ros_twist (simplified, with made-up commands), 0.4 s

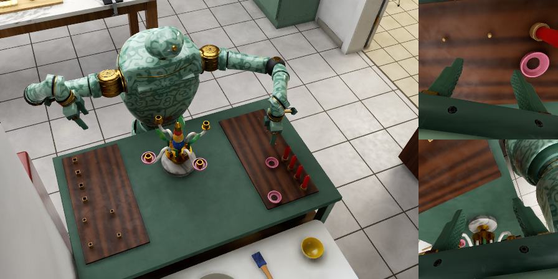R 299 -392 241, 8 33 -94, -97 25 0, 70. L 554 360 95, 0 0 -100, 95 -32 0, 72. Base. Camera 1493 -422 1509, -56 28 -78, 40 92 4

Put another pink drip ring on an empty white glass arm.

right_twist: {linear: {x: 0.000, y: 0.001, z: 0.000}, angular: {x: 0.00, y: 0.00, z: 0.00}}
right_gripper: {position: 0.070}
left_twist: {linear: {x: 0.000, y: 0.000, z: 0.000}, angular: {x: 0.00, y: 0.00, z: 0.00}}
left_gripper: {position: 0.072}
cmd_vel: {linear: {x: 0.028, y: 0.234}, angular: {z: -0.495}}
